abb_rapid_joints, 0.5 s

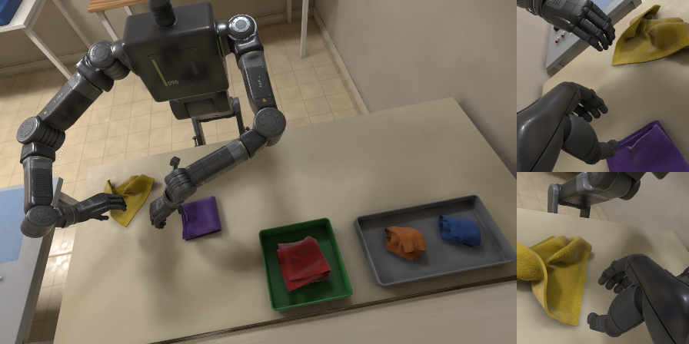R joints 65 53 -67 71 113 -105 -113, 415 -341 107, -6 5 -100, -66 75 8, 46, tips 15 16 124, 21 77 125, 4 78 125, -13 78 122, -28 80 109. L joints 73 8 -81 76 84 -56 -22, 467 -124 106, 0 0 -100, -11 99 0, 44, tips 15 -17 124, 21 -76 125, 4 -76 125, -13 -77 122, -27 -79 110. Torso joints 325. Base. Camera 824 210 910, -50 -2 -87, 14 99 -10
T_ROB_R: MoveAbsJ [65.0,53.4,-67.2,70.8,112.5,-104.5,-112.8], vmax, fine, tool0;
T_ROB_R: g_MoveTo 46.4;
T_ROB_R: Set_thumb [14.7,16.1,124.2];
T_ROB_R: Set_index [20.9,77.2,125.0];
T_ROB_R: Set_middle [3.8,77.8,125.2];
T_ROB_R: Set_ring [-12.7,78.0,121.8];
T_ROB_R: Set_little [-27.9,79.9,109.2];
T_ROB_L: MoveAbsJ [72.7,8.3,-81.3,75.5,83.8,-56.1,-22.2], vmax, fine, tool0;
T_ROB_L: g_MoveTo 43.8;
T_ROB_L: Set_thumb [14.8,-17.4,124.3];
T_ROB_L: Set_index [21.2,-76.2,125.5];
T_ROB_L: Set_middle [4.0,-76.2,125.1];
T_ROB_L: Set_ring [-12.6,-76.5,121.8];
T_ROB_L: Set_little [-27.3,-79.0,109.6];
Set_torso [324.8];
Set_base [0.0,0.0,0.0];

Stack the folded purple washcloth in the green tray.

T_ROB_R: MoveAbsJ [65.0,53.5,-67.2,70.8,112.5,-104.5,-112.8], vmax, fine, tool0;
T_ROB_R: g_MoveTo 46.6;
T_ROB_R: Set_thumb [14.8,16.8,124.2];
T_ROB_R: Set_index [20.8,76.4,125.0];
T_ROB_R: Set_middle [3.8,78.1,125.1];
T_ROB_R: Set_ring [-12.7,78.2,121.8];
T_ROB_R: Set_little [-27.9,80.1,109.2];
T_ROB_L: MoveAbsJ [69.8,17.5,-79.2,83.6,84.6,-54.2,-24.5], vmax, fine, tool0;
T_ROB_L: g_MoveTo 42.0;
T_ROB_L: Set_thumb [14.8,-18.4,124.3];
T_ROB_L: Set_index [21.2,-75.2,125.5];
T_ROB_L: Set_middle [4.0,-75.2,125.1];
T_ROB_L: Set_ring [-12.5,-76.3,121.7];
T_ROB_L: Set_little [-27.3,-78.0,109.6];
